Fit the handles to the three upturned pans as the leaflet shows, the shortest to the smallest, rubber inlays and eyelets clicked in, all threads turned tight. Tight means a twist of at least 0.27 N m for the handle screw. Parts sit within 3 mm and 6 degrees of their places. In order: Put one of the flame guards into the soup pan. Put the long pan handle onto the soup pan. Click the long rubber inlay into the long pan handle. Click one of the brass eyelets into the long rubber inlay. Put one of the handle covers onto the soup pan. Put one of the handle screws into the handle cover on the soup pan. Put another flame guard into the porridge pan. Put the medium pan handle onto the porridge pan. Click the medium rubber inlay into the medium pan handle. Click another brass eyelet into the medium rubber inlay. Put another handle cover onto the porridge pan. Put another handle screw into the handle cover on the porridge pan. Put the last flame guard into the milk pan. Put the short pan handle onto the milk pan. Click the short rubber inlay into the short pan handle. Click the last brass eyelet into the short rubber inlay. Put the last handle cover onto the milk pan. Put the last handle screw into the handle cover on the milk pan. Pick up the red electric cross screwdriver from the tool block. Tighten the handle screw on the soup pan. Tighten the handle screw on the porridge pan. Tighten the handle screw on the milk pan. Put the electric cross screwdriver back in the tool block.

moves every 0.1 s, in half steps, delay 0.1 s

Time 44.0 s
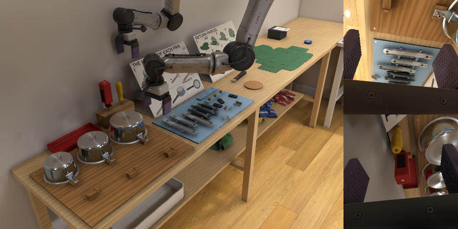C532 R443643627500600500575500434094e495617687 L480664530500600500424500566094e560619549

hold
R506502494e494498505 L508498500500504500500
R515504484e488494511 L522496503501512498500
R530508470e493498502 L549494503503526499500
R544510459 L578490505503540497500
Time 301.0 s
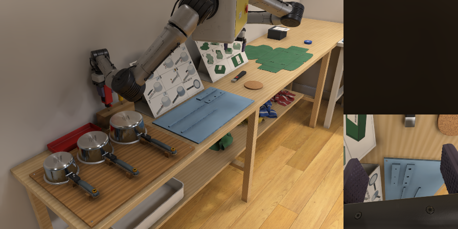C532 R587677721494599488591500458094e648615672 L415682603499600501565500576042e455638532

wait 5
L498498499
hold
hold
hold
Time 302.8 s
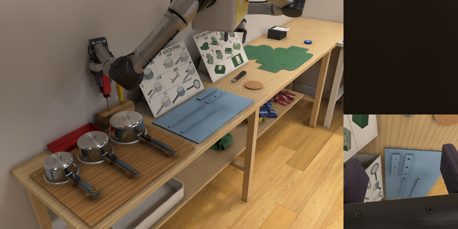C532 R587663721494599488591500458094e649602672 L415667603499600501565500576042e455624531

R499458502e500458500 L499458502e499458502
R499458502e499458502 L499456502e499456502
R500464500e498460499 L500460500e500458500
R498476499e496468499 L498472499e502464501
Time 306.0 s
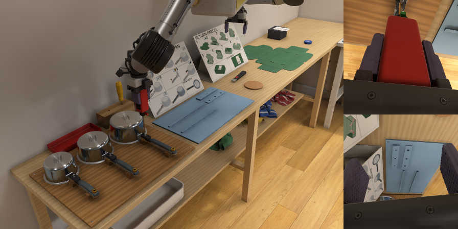C532 R587651721494599488591500458094e648589672 L463666554499600500566501575042e485588482

hold
hold
L498500499
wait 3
L502498501
L502502501501500498500
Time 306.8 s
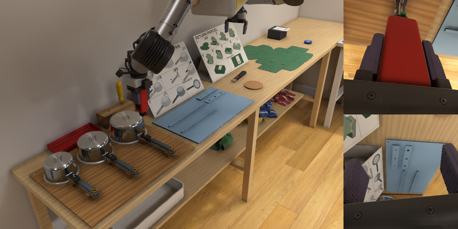C532 R587651721494599488591500458094e648589672 L463666554499600500566501575042e485588482

L502504501
L500506500
L500504500
L500504500
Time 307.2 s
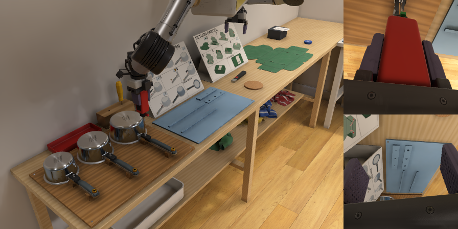C532 R587651721494599488591500458094e648589672 L463668554500600500566500575042e485589482

L500502500
L500502500
L500502500
L500502500
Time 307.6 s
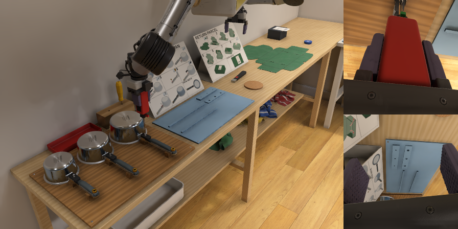C532 R587651721494599488591500458094e648589672 L463669554500600500566500575042e485589482

L500502500
L500504500
hold
L500498500500500500500
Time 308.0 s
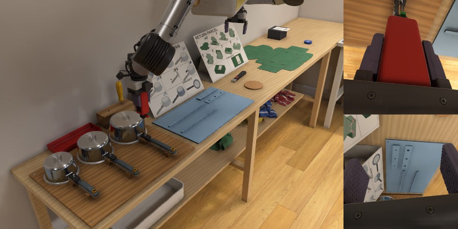C532 R586651721494599488591500458094e648589672 L463669554500600500566500575042e485590482

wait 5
L501502498
L503506499
L503510499
L502514501
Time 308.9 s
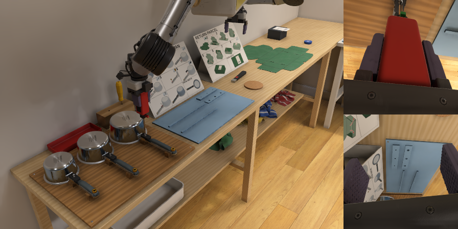C532 R586651721494599488591500458094e648589672 L463669554500600500566500575042e485590482

L502516501
L504518499
hold
L504520499
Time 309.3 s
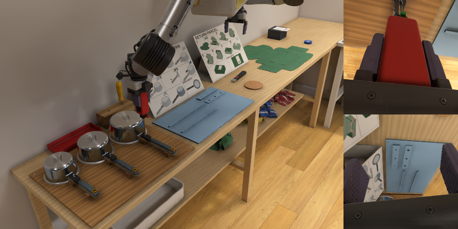C532 R586651721494599487591500458094e648589672 L463669554500600500566500575042e485590483

hold
L504520499
L504520499
hold
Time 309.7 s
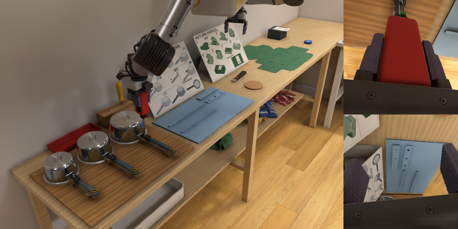C532 R586651721494599487591500458094e648589672 L463669554500600500566500575042e485590483

L504520499
hold
L504520499
hold
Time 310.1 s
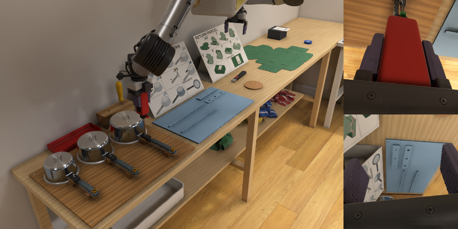C532 R586651721494599487591500458094e648589672 L463670554500600500566500575042e485590483

L504520499
hold
L504520499
hold
